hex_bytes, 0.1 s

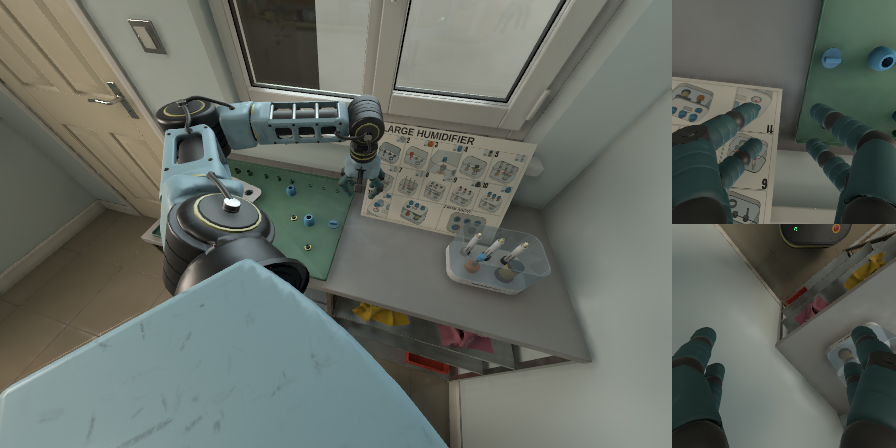R 423 270 -13, 0 100 0, -59 0 81, 112, tips 19 -66 131, 19 66 131, -19 66 131, -19 -66 131. L 69 432 462, 6 98 21, -98 2 19, 43, tips 18 30 131, 19 -30 131, -19 -28 131, -19 29 131. Base. Head 54 52. Camera 604, 0 79 61, 100 0 0

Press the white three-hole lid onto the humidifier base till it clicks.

8008008008008008000008008008008008008008008008008008008007A692C8147C98247209D2800800800800800800800800800800800800800800800800800
